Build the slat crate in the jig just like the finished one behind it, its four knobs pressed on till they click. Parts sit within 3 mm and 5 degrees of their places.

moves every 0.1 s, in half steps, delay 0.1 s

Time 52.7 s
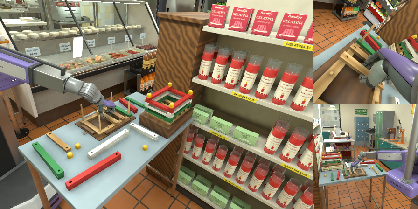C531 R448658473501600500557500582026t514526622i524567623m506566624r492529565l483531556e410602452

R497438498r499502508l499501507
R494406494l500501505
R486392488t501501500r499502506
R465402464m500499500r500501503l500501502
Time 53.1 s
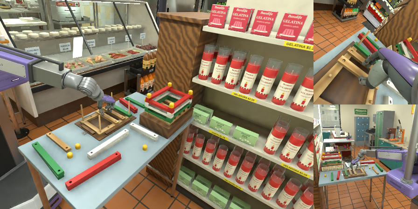C531 R448648473501600499557500582034t514523622i524571623m506572623r491530573l482531564e409594452

R445428438r500501503l500501502
R425462418l500501505
R419486409
R415502407
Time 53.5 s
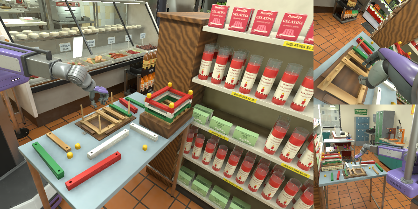C531 R439634463501600500557500582032t515524622i524571623m506571623r491531577l482532567e401582444

R415508407
R414512404
R414514404
R415520407499502502500
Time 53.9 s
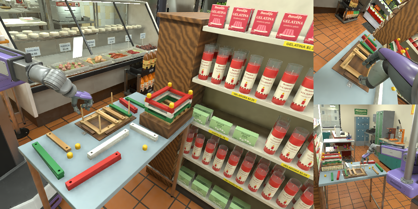C531 R423635446502600500558499582032t515524622i524571623m506571623r491532578l482532570e386583431

R419526409
R423540417
R433554424
R454562448
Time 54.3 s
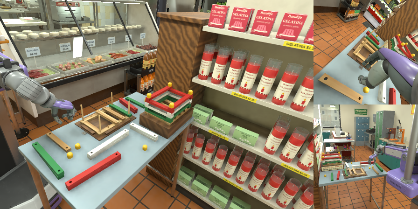C531 R408640429501600500558499581032t515524622i524571623m506571623r491532578l482532570e373587417

R471558470
R488538489499500502500
hold
hold
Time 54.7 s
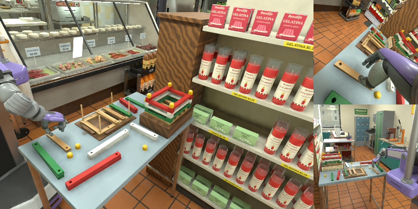C531 R402650422501600500558499581032t515524622i524571623m506571623r491532578l482532570e368595412

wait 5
R500500500
hold
hold
hold
R498518499
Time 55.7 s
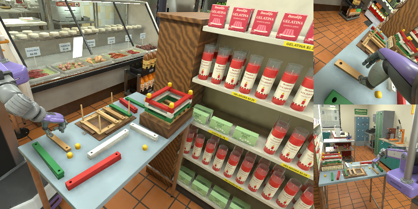C531 R402651422501600500558500581032t515524622i524571623m506571623r491532578l482532570e369596412

R497538498
R497548498502502501500
R496546500
R497538501
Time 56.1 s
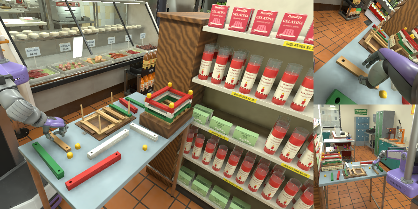C531 R401658422500600500559500581032t515524622i524571623m506571623r491532578l482532570e368600411

R497532501
R500516500
R500506500
hold
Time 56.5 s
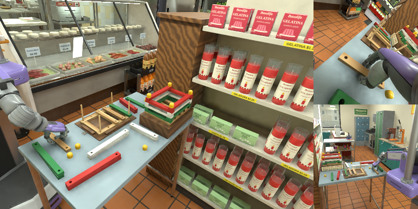C531 R401663422500600501559500581032t515524622i524571623m506571623r491532578l482532570e369606411

hold
Rt500504500i500496500m500497500
Rt500505500i500495500m500495500
Rt500505500i500495500
Rt500505500i500495500m500495500
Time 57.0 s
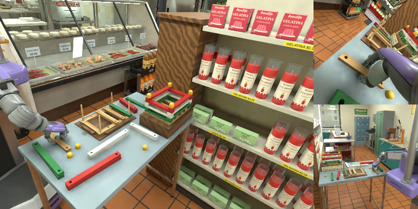C531 R401663422500600500559500581025t515527622i524567623m506568623r491532578l482532570e369606411

Rt500505500i500495500m500495500
Rt500500499i500499500m500498500
Rt500507498i499497500m500498499r500499499
R498500499t501514495i499494498m500495497r500499496l501500497
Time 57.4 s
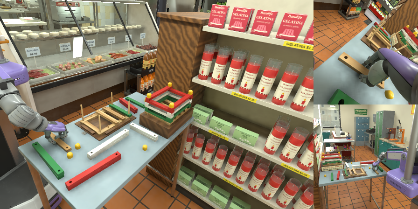C531 R401663422500600500559500581022t515528622i524565623m506565623r491532578l482532570e369606411

Rt502519494i499491498m500493497l501499496
Rt502517494r500499496
R498484499m499492497r500499496l501499496
R500460500i498491498r500499496l501500496
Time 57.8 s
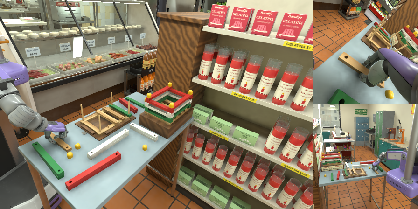C531 R401663422500600500559500581019t515531622i524564623m507565623r491531575l483531565e369606411

R502430504r500499496l501500496
R507404508r500499496l501500496
R517394519i499490498r500499496l501500496
R529394533r500499496
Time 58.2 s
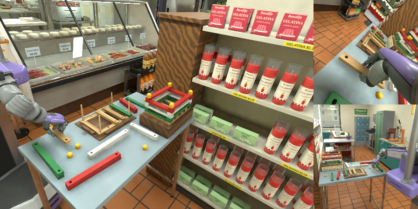C531 R402649423500600500559500581019t515531622i523565623m506565622r492529570l484531560e369596412

R544406548r500500496l500500498
R556420560r500500496
R566438570
R572454579r500500496
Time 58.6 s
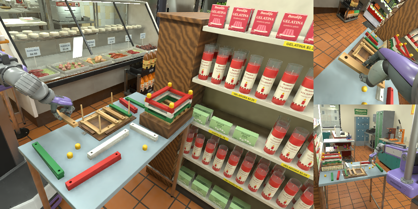C531 R411632432500600500559500581019t515530622i524564623m506565622r492529566l483531557e375582419

R575466582
R577474583
R578484584
R578496584
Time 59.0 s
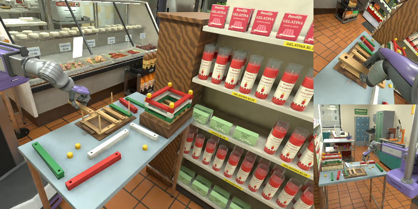C531 R426626448499600500559501581019t515530622i524564623m506565622r492529565l483531556e387576431

R572522576
R557556561
R537584540
R517594519
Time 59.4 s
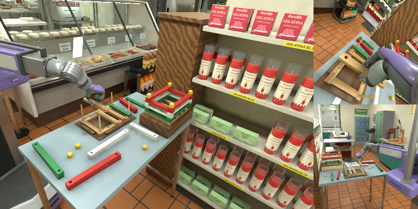C531 R439632461499600500559500581019t515530622i524564623m506565622r492529565l483531556e400579442

R504588505
R498570499
R497550498
R497536498
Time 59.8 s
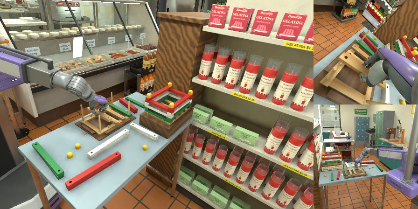C531 R440648463500600500559500581019t515530622i524564623m506565622r492529565l483531556e403593444

R497522498
R498510499
hold
hold
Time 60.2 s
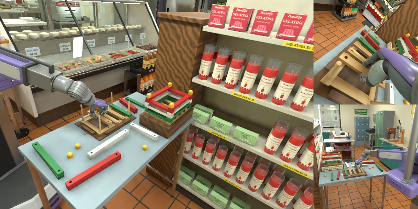C531 R440652463500600500559500581019t515530622i524564623m506565622r492529565l483531556e402597444

hold
R498500499
R498504496502502501500
R498508496503502502500
R498508496
R498510499
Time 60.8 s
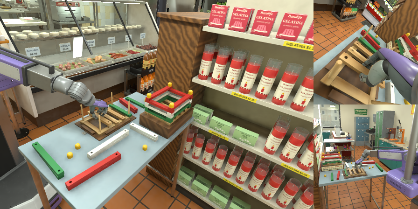C531 R440653463499600501560499580019t515530622i524564623m506565622r492529565l483531556e402598443

R498510499
R498510499
R498508499
R498508499
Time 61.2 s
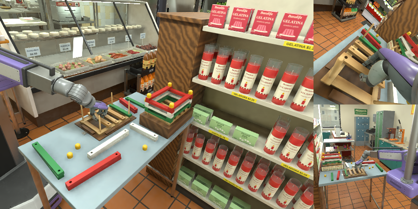C531 R440655462499600502560499580019t515530622i524564623m506565622r492529565l483531556e403600443

R498510499
R498508499
hold
hold
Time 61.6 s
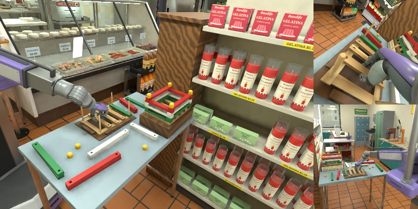C531 R440657462499600502560499580019t515530622i524564623m506565622r492529565l483531556e403602443

hold
R497500501t501508498i499495499m500496499r500500499
Rt501500500i500501500m500499500r500500501l500500501
R498500499t500499500m500501500r499500500l500500499
Rr500500499l500500499
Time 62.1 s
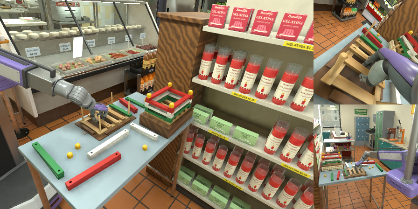C531 R440658463499600502560499580021t515529622i524565623m506565623r492529565l483531556e403602443

Rt500500499i500501500m500501500r500500499l501500500
Rt500499500i500501500m500502500l500500501
Rt500495500i500505500m500505500r500500501
R498494499t500495500i500506500m500505500r500501505l500499505
R498468499r500501505l500500507
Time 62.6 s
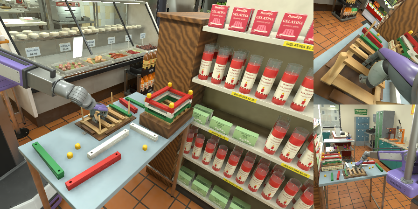C531 R440658463499600502560499580029t515526622i524569623m506570623r492528566l483531556e403602443

R497438501t500499500i500502500l499501510
R500406504r500501503l499501508
R506394513i500499500r500501503l500501505
R522402538r499501503l500502504
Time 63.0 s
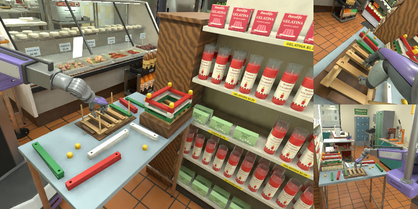C531 R440645463499600502560499580033t515523622i524572623m506572623r492530572l482531566e402594443

R541428565r499501503l501501502
R557460589501500498500r499501503l500501502
R563484599l501501502
R566500603499500497500r500500502
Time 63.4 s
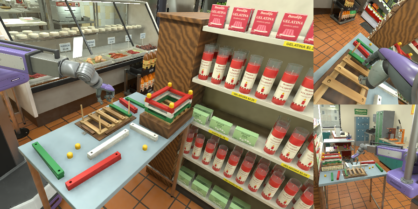C531 R449633476499600501560499580033t515523622i524571623m506572623r491531576l481532569e409582452

R566506603l501500501
R566506603
R566506603l500500501
R565508604
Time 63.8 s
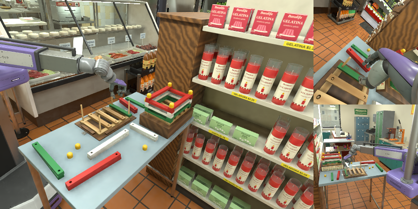C531 R461634496500600501560500580033t515523622i524571623m506572623r491531578l482532570e421583469

R565510604
R565516604
R563522599499498497500
R560538592
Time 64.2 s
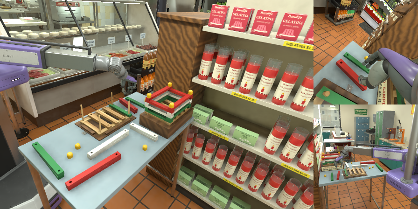C531 R474637515500600501560500580033t515523622i524571623m506572623r491531578l481532570e434585486

R552552581
R536560558
R519556534
R505536512
